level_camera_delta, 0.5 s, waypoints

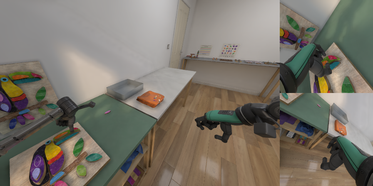R 283 339 257, 0 100 0, -61 0 79, 23, tips 17 21 107, 16 73 107, 6 43 74, -10 41 66, -21 39 59. L -394 426 363, -16 97 -17, 72 0 -70, 16, tips 17 -25 106, 17 -70 109, 7 -43 74, -10 -41 65, -22 -39 59. Base. Camera 1288, 0 48 88, 100 1 0

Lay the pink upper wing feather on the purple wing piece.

R500500500500500500499t500500500i500500500m500500499r500500500l500500500 L610513662517504484499t500500500i500501499m500500500r500500501l500500500 B500500500
